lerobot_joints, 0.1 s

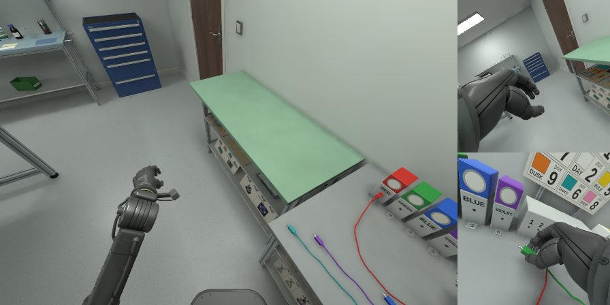R joints -29 5 64 114 15 -56 38, 165 -625 926, 27 -14 -95, 9 -98 17, 7, tips 13 31 104, 20 51 105, 6 51 104, -9 36 47, -18 35 43. L joints -12 17 -10 134 -23 -64 55, 462 235 1016, 52 -3 -85, -76 -48 -45, 21, tips 13 -22 105, 20 -57 105, 6 -56 105, -8 -34 55, -18 -33 50. Torso joints 845. Base. Head 0 48. Camera 129 -1 1514, 67 0 -74, 0 -100 0
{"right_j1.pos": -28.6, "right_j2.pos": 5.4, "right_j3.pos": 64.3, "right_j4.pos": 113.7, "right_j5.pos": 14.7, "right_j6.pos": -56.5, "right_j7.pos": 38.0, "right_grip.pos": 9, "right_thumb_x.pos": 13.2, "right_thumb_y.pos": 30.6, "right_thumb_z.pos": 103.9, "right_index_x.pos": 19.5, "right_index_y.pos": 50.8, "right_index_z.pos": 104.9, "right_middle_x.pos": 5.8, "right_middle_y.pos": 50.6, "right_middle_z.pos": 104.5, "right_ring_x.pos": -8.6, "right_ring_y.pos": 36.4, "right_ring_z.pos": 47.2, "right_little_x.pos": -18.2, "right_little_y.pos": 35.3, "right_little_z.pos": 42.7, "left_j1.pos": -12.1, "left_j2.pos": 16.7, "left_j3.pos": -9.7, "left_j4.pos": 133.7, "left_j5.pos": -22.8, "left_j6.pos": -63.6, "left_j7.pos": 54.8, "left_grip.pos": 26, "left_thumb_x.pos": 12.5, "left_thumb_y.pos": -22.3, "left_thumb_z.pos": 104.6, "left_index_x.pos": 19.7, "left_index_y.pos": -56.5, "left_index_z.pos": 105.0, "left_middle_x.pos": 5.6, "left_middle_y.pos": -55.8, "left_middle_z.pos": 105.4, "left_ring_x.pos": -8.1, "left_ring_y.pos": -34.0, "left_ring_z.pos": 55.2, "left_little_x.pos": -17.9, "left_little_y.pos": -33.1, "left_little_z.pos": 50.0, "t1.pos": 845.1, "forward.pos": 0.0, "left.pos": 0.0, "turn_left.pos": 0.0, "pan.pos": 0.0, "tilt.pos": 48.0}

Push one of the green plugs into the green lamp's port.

{"right_j1.pos": -18.4, "right_j2.pos": 0.8, "right_j3.pos": 63.0, "right_j4.pos": 116.3, "right_j5.pos": -4.1, "right_j6.pos": -62.4, "right_j7.pos": 46.7, "right_grip.pos": 0, "right_thumb_x.pos": 15.8, "right_thumb_y.pos": 52.6, "right_thumb_z.pos": 94.5, "right_index_x.pos": 17.8, "right_index_y.pos": 40.1, "right_index_z.pos": 100.8, "right_middle_x.pos": 4.6, "right_middle_y.pos": 40.3, "right_middle_z.pos": 99.9, "right_ring_x.pos": -8.9, "right_ring_y.pos": 35.8, "right_ring_z.pos": 46.8, "right_little_x.pos": -17.7, "right_little_y.pos": 34.5, "right_little_z.pos": 43.2, "left_j1.pos": -12.1, "left_j2.pos": 16.7, "left_j3.pos": -9.7, "left_j4.pos": 133.7, "left_j5.pos": -22.8, "left_j6.pos": -63.6, "left_j7.pos": 54.8, "left_grip.pos": 26, "left_thumb_x.pos": 12.4, "left_thumb_y.pos": -22.2, "left_thumb_z.pos": 104.5, "left_index_x.pos": 19.9, "left_index_y.pos": -56.6, "left_index_z.pos": 105.0, "left_middle_x.pos": 5.4, "left_middle_y.pos": -55.6, "left_middle_z.pos": 105.1, "left_ring_x.pos": -8.2, "left_ring_y.pos": -34.1, "left_ring_z.pos": 55.0, "left_little_x.pos": -17.8, "left_little_y.pos": -33.1, "left_little_z.pos": 50.1, "t1.pos": 845.1, "forward.pos": 0.0, "left.pos": 0.0, "turn_left.pos": 0.0, "pan.pos": 0.1, "tilt.pos": 48.0}
